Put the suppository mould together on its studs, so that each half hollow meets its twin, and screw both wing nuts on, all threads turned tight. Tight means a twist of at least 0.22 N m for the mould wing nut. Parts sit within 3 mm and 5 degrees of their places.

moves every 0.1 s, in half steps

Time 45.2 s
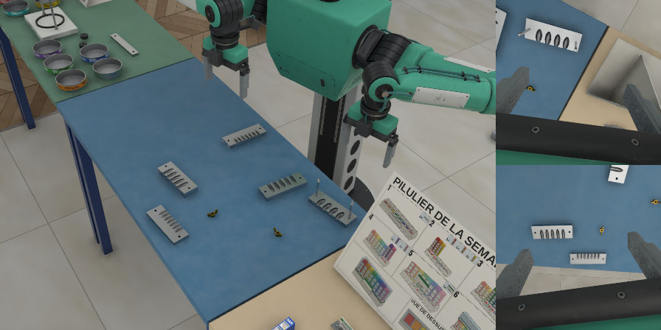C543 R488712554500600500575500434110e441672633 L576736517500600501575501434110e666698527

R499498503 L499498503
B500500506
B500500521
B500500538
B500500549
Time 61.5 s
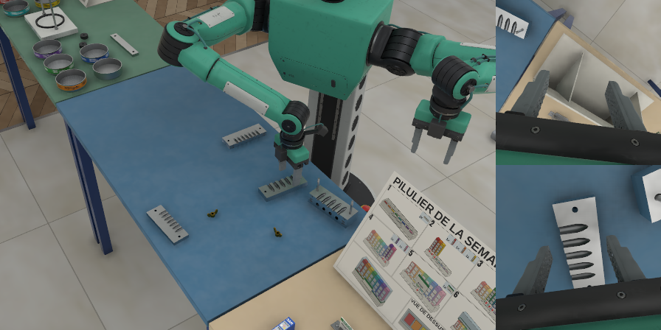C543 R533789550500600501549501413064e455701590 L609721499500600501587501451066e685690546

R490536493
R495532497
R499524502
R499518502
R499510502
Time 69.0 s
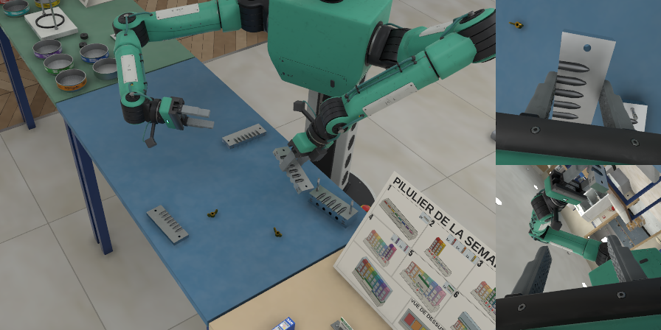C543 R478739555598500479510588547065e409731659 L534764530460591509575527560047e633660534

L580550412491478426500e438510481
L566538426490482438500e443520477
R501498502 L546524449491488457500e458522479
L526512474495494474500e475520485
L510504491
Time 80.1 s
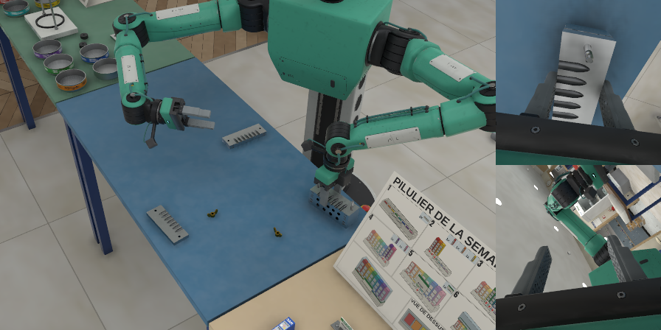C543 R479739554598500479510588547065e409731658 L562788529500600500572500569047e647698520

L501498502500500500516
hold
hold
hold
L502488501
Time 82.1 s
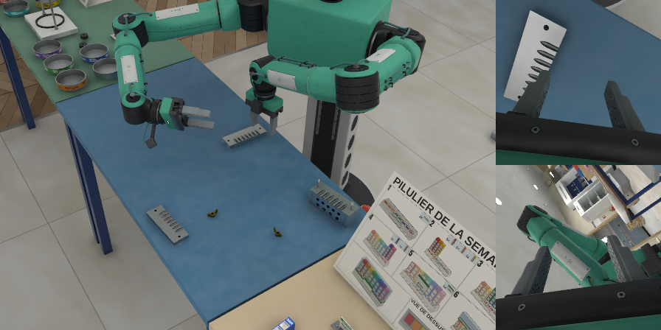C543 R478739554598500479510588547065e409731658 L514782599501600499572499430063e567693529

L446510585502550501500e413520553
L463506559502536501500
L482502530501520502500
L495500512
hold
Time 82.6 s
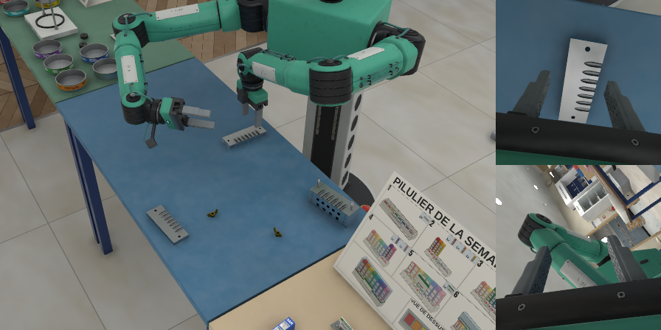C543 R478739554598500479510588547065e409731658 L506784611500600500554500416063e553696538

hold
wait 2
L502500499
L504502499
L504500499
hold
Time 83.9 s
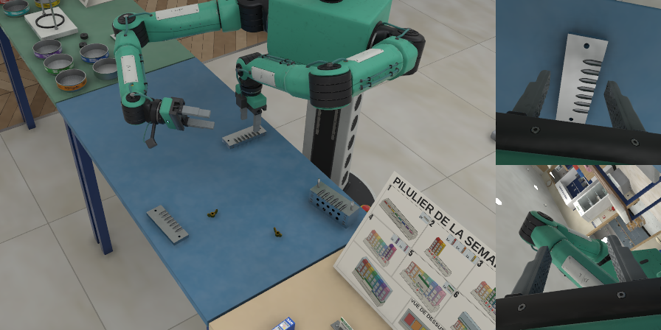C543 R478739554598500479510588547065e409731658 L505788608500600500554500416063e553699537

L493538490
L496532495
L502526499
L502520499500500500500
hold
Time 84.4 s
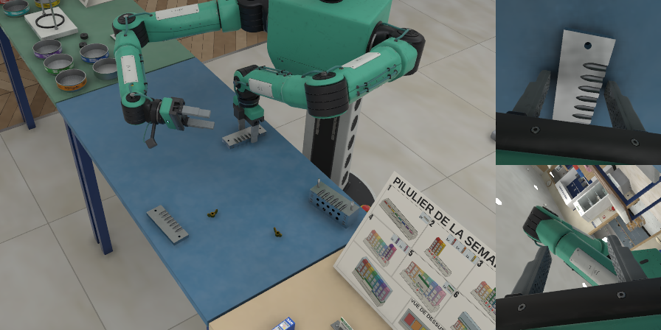C543 R478739554598500479510588547065e409731658 L504797607500600500554500416063e552705537

L502502501
L502498501500500500471
hold
hold
hold
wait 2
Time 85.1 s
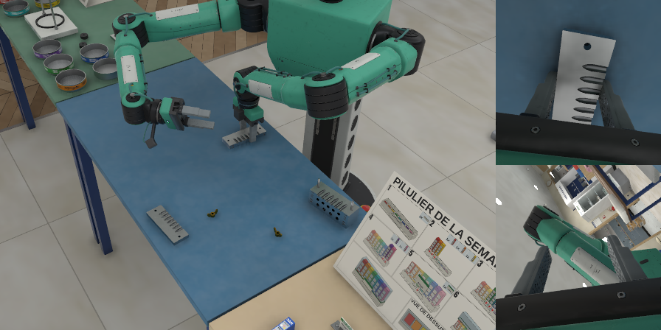C543 R478739554598500479510588547065e409731658 L504797607501600500554500416047e551705537

L507486494500504500500
L511470482500510500500
L526456455501522502500e551466468
L543450427501534502500
L555448409500540500500
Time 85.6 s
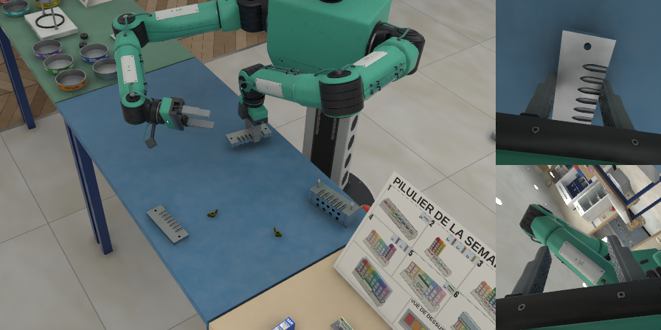C543 R478739554598500479510588547065e409731658 L509790597500600501540501408047e562699530

L557452402498542499500
L558456400498542501500e616472455
L558456398500544500500
L559458397499544498500
L559462397498542499500
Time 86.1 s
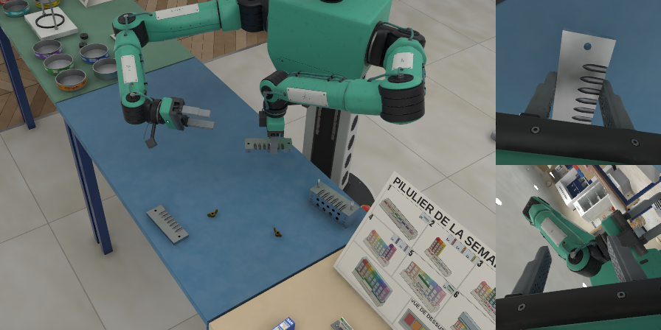C543 R478739554598500479510588547065e409731658 L524778570500600501500501400047e595693518

L559464397498542501500e619496486
L561466397500544500500e617498493
L561468395500542500500e610504499
L561472395500542500500e604508505
L561476395498544499500
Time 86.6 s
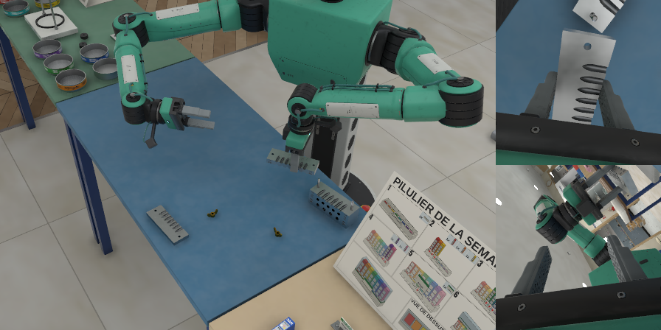C543 R478739554598500479510588547065e409731658 L540769541500600501460501408047e627693516

L561482395498544499500
L558494398500540500500
L552508408500536500500e557524508
L534520440498528501500e528518504
L517526472498518501500e508514500
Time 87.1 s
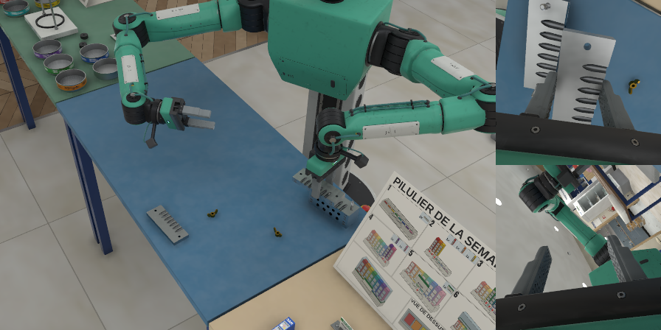C543 R479739554598500479510588547065e409731658 L553770517500600501431501428047e645699519

L504516493
L499502498500502500500
L501498502
hold
hold
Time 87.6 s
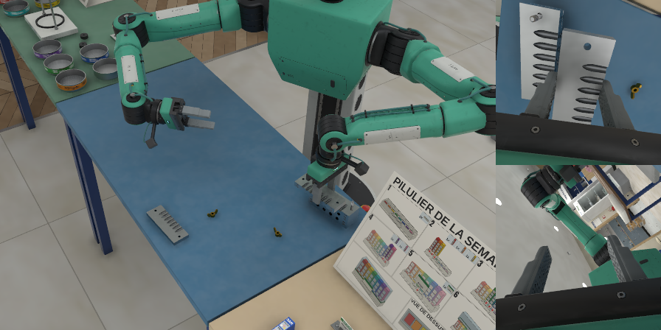C543 R479739554598500479510588547065e409731658 L554773515500600501428501431047e645700519

hold
L499496502
hold
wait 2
L514498511
L529500521498500501500
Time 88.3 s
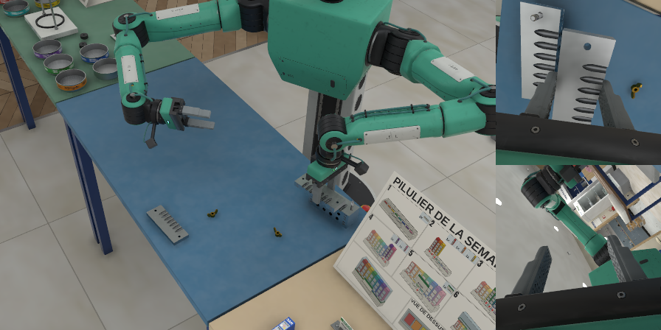C543 R478739554598500479510588547065e409731658 L555773516500600501428501431047e646700519

L542500529
L549500533
L544500531
L534502523
L519504513
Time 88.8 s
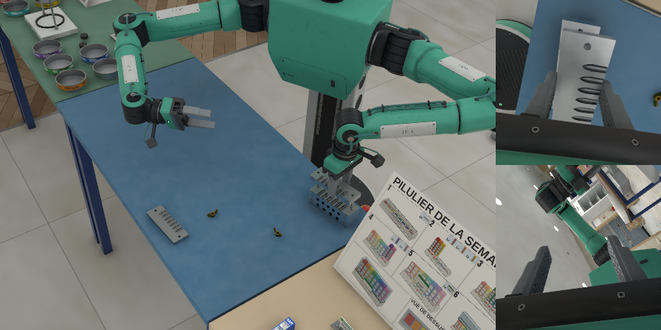C543 R479739554598500479510588547065e409731658 L565774524499600500428500431047e657702523

L506508505
L501508502
L501504502
L501502502
L501502502
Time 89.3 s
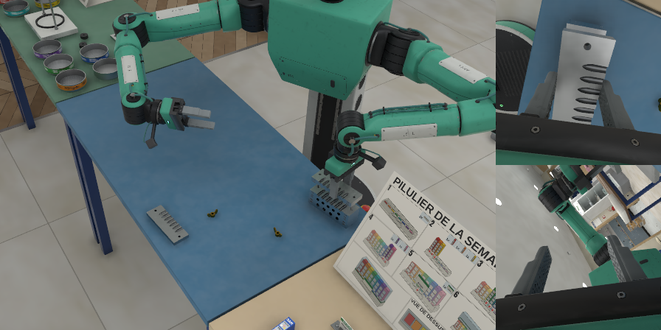C543 R479739554598500479510588547065e409731658 L566776524500600500428500431047e657703523

L501504502
L501504502
hold
hold
hold
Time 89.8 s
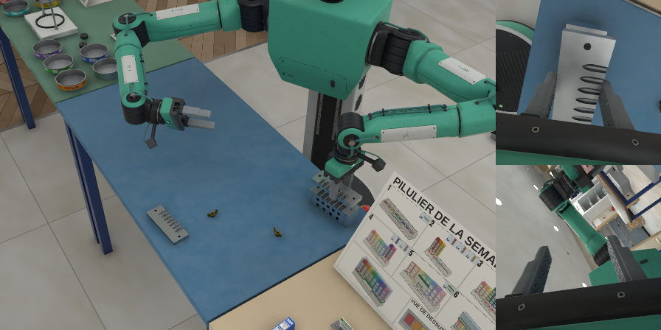C543 R479739554598500479510588547065e409731658 L566777524500600500428500431047e657704523

L500504500503500497500e488494495
L499510498505500494500
L499510498503500495500
L500506500
L502502501
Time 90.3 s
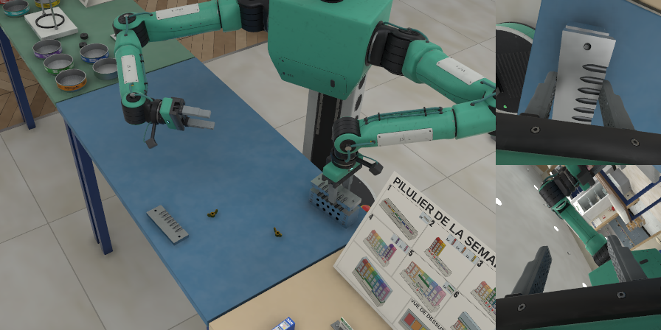C543 R479739554598500479510588547065e409731658 L566780524503600503428504431047e655703522

L503498503497500503500
L503498503493500506500
L503498503490500509500
L501498502
L498498501
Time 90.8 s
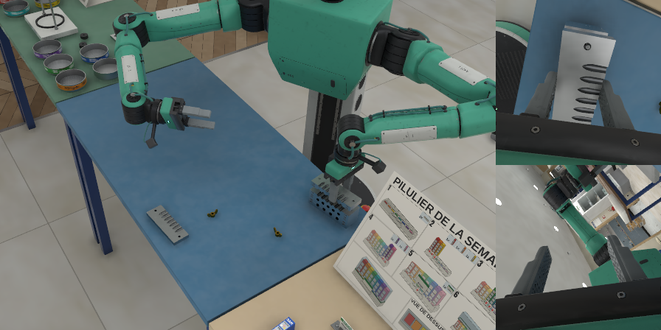C543 R479739554598500479510588547065e409731658 L566780524498600498428497431047e658704523

L496498501507500494500
L497498503510500491500
L499496504507500494500
L502496506500500500500
L503498503497500503500
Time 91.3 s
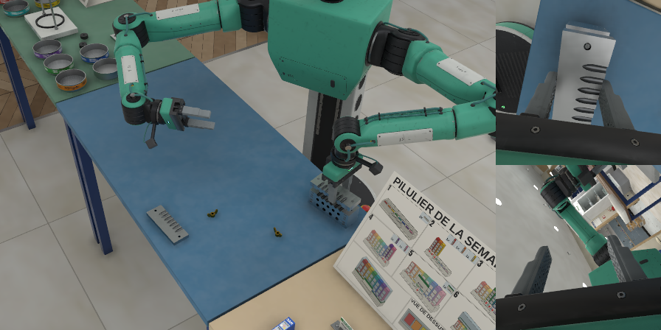C543 R479739554598500479510588547065e409731658 L566780524502600501428502431047e655704522

L502498501497502505500
L502500499497500503500
L502500501498500501500
L501500502
L501500502
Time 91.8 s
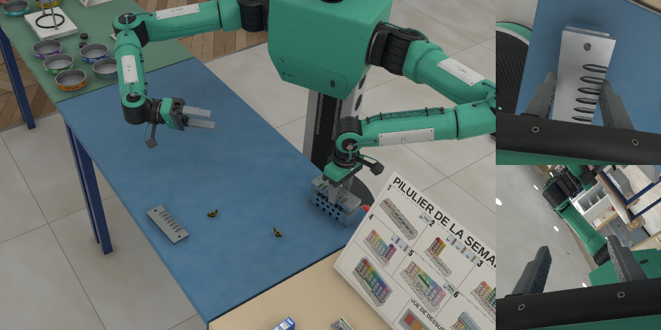C543 R479739554598500479510588547065e409731658 L566781524500600500428500431047e656704522

L501500502
hold
hold
L501506502
L501514502
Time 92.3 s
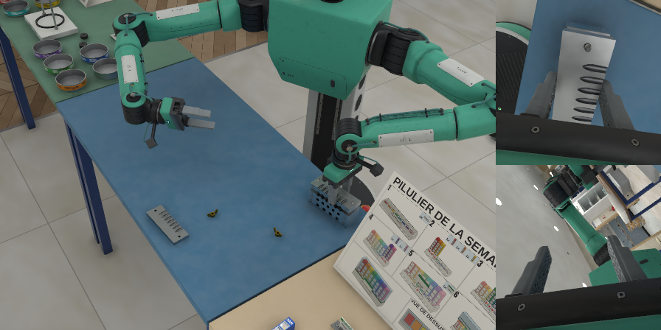C543 R479739554598500479510588547065e409731658 L566782524500600500428500431047e656705522

L501514502
L501508502
L501502502
hold
L502498501
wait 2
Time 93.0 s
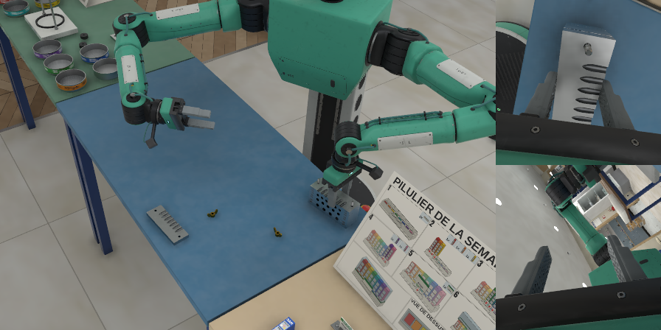C543 R479739554598500479510588547065e409731658 L566784524500600500428500431047e656706522

hold
L501500502500500500516
hold
hold
hold
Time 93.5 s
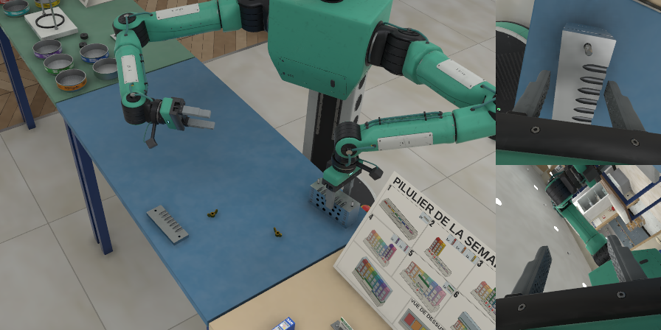C543 R479739554598500479510588547065e409731658 L566785524500600500428500431063e656706522

R499504496495500506500 L501488502
R494516485489500518500 L502472501e499484502
R488534466480496537500 L494448508e492472502
R479556444467492560500 L477424519500500500503
R470570427458484577500 L468426526
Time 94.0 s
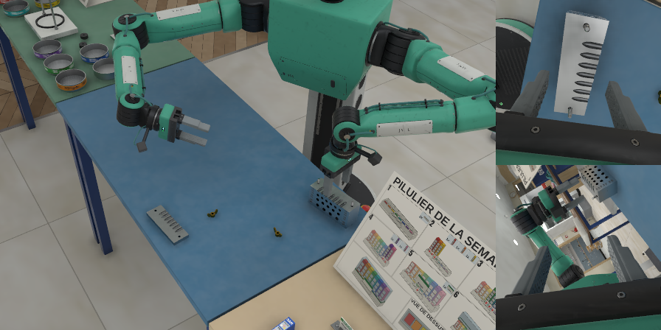C543 R475749545593530480477593528065e410728650 L563772526500600500428500431066e655701522

R464576421456474584500 L471448523
R461578418459466587500e537450398 L482470516
R459576418465458587500e549448390
R455572419471450586500e560454391 L501496504
R455572417477444584500e574464382
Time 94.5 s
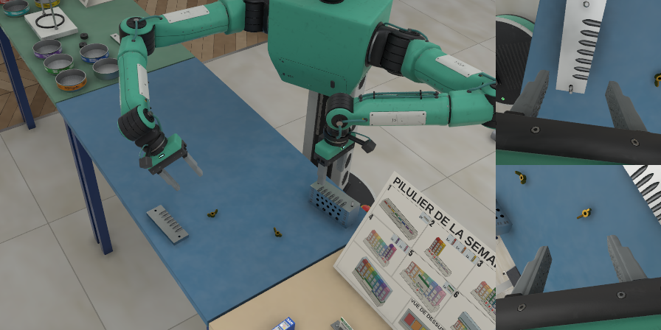C543 R463770522552585490416549478065e421716623 L559766529500600500428500431066e651697521

R454568422486442579500e585470385
R455566426493440575500
R461550438500448563500
R474532460502464543500
R486516479501480525500
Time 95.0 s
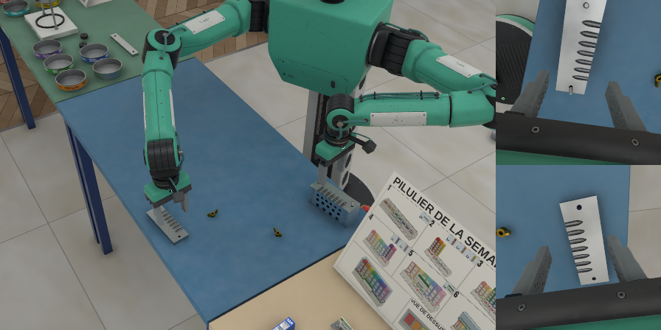C543 R453784505502600500421502438065e442712599 L560767529500600500428500431066e651697521

hold
R499500502
R499500502501500502500
hold
hold
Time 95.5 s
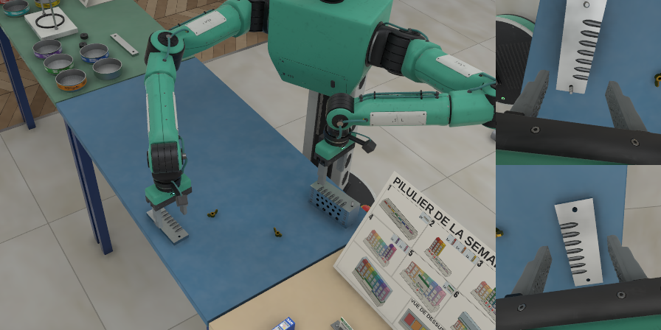C543 R453784505499600500422500437065e444712597 L560767529500600500428500431066e651697521

R496512507
R491528511
R489540512
R491544511
R495540510
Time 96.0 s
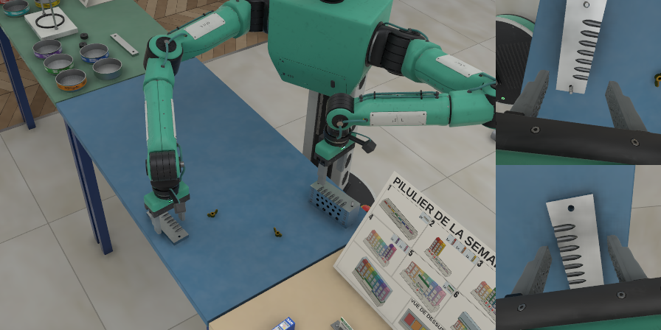C543 R451794507500600501422500437065e443716598 L559767529500600500428500431066e651697521

R497528505
R499512504498500501500
R501502504
hold
R501498502500500500469
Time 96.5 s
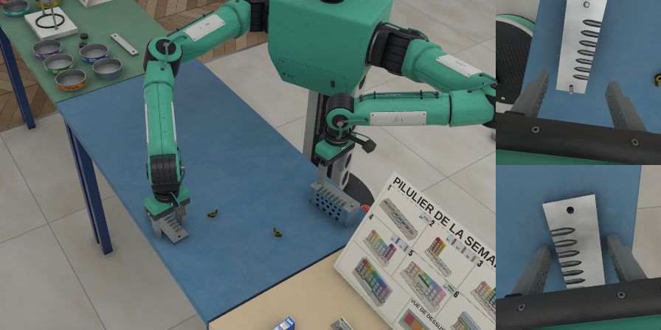C543 R451796507499600500422499437065e442718598 L559767529500600500428500431066e651697521

hold
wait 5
R499498502
R497498503
hold
hold
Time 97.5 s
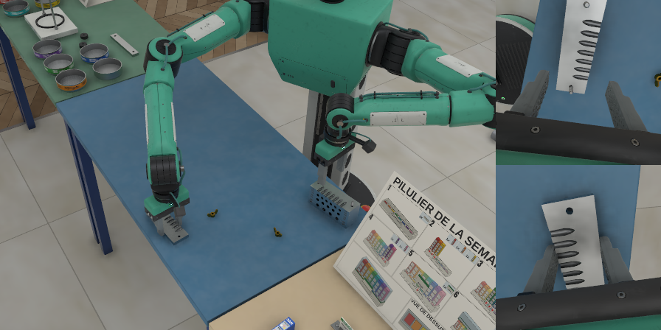C543 R450797507499600500422499437047e443718598 L559767529500600500428500431066e651697521

hold
R506482507498502494500 L492496509502490508500
R517464514497506484500 L482492516505478517500
R543444533494512466500 L469484530511460532500e530512510
R569432551492520450500 L457478540520442546500e547520518
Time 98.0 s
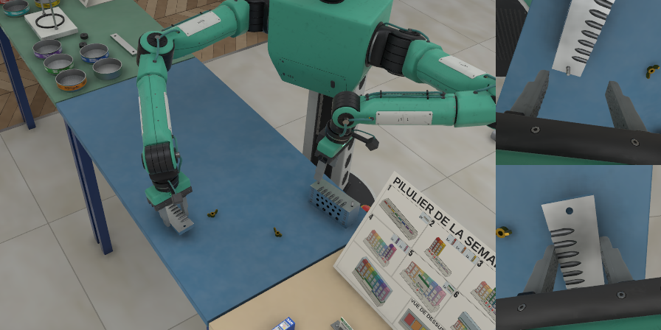C543 R457789512517599496419511443047e437716603 L554765533482598505446494416066e655699522

R583422563493524440500 L449472546530432554500e558532520
R591418569495522435500 L443470548542430557500e556538521
R593420569499520432500 L443466548552432556500
R593422569503520430500 L445466547559436553500
R594420570504518430500e461546572 L445464547568442553500
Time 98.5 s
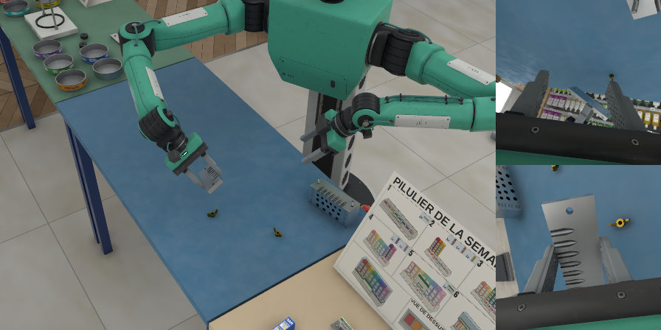C543 R482768529568572485430558458047e420721626 L539756546431571516504526404066e668708528

R589420570505516432500e467548572 L449464546571452550500
R574430562505512440500e478548554 L457466540565464544500
R561442551506508450500 L465472535556474536500
R555452544505506455500 L469476530551480531500
R547456540505504461500e499530517 L474478526545486526500e490536493
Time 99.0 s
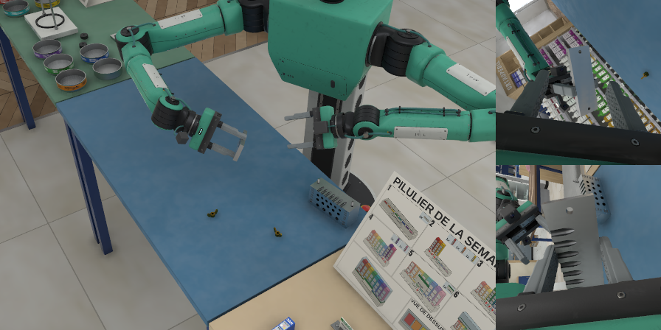C543 R500752543592532479463587467047e414732641 L529748555407531522510576436066e671717529

R537464535504502470500e498532521 L481482522537492520500e490542495
R532468530503502474500 L485486519530494518500
R531472528505502474500 L483486520530494516500e494576500
R531470526505502474500 L483484520530494516500e490596507
R529470527503500476500 L486486517530494516500e491592511
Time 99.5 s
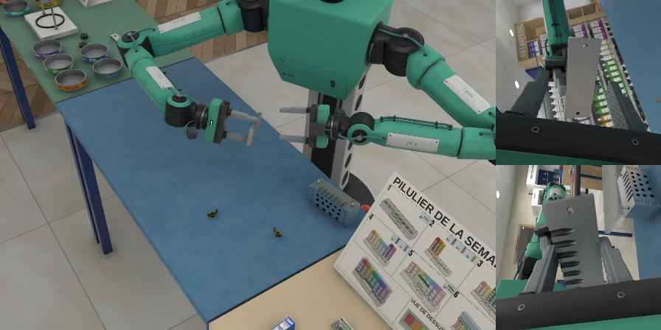C543 R509743551597509478485595472047e413740646 L525744559403510523500592462066e669735529

R526472526503500476500 L487486514527496515500e489582514
R518480518501500483500 L491490511518500511500e488556510
R509490508 L497496505508500506500e495524506
R503498503
hold
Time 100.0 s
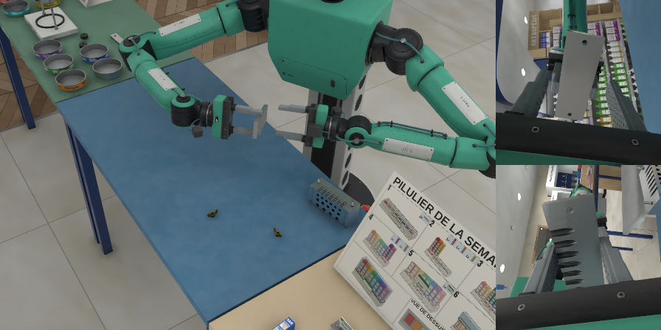C543 R512740553598500478494596472047e414744648 L523743561403501523494596473066e668747532

hold
hold
L486498502
L471496502
L459496502
L456496505498500501500
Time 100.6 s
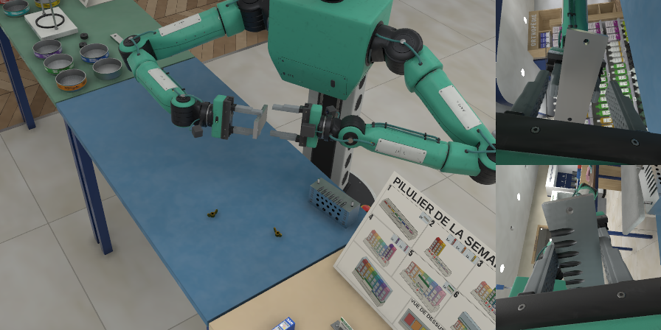C543 R512740553598500478493596472047e414744648 L518743561403501523494596473066e662753530

L462496505
L473498506
L487498506
hold
hold
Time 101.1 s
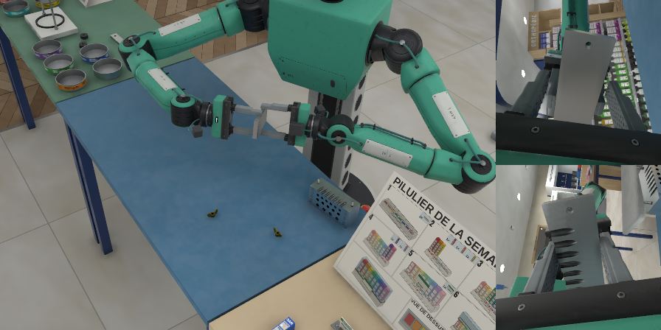C543 R512740554598500478494596472047e414744648 L511743561403501523494596472066e654760529

L501500502500500500468
hold
hold
hold
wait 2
R501498502500500500519
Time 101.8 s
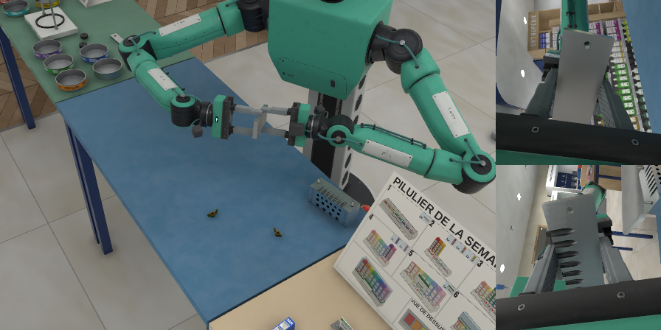C543 R512740554598500478494596472047e414744648 L511743561403501523494596472047e654760529

hold
hold
hold
R495498504 L509498502503500495500
R485498506 L522502498507500488500e522460491
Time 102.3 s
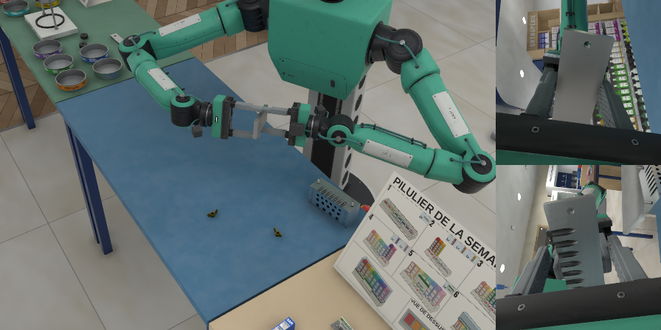C543 R511740554598500478494596472066e414744648 L512743561403502523496596473047e654759529

R478498517500500500472 L541514490514498471500e541428490
R472494533 L561530482527492444500e550402492
R476490540 L579542477536486425500
R490492536 L588550474540478415500
R500496523 L592552471537470414500
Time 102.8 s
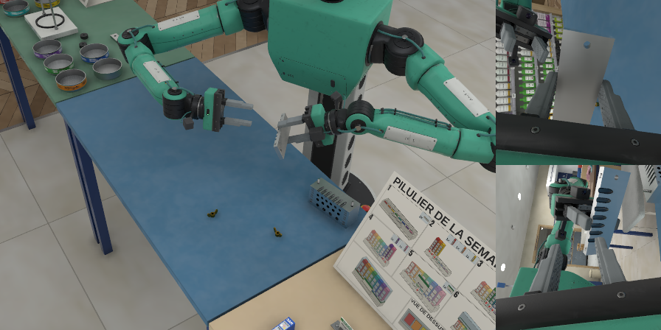C543 R506739561598500478494596472038e412743657 L529752555414548519549587501047e667737528

L592552467533462413500
L594552466527454415500
R501498502 L597550467519448415500e473462479
L594546466510446420500e466466477
L590542467503444424500e457476475
